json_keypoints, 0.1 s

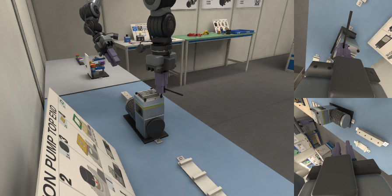R 299 -293 227, 0 71 -70, 0 -70 -71, 20. L 374 42 192, 0 0 -100, 99 -12 0, 4. Base. Camera 854 408 434, -67 -61 -42, -66 75 -3
{"right": {"points": [298.9, -377.7, 311.7, 299.2, -278.6, 241.2, 299.0, -306.6, 213.0]}, "left": {"points": [374.6, 41.9, 312.4, 386.5, 40.3, 192.4, 362.3, 43.3, 192.4]}, "base": [0.0, 0.0, 0.000]}

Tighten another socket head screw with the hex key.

{"right": {"points": [298.9, -377.6, 312.0, 299.1, -278.5, 241.5, 299.0, -306.5, 213.3]}, "left": {"points": [374.6, 41.8, 311.4, 382.6, 36.0, 191.4, 366.3, 47.6, 191.4]}, "base": [0.1, 0.0, 0.000]}
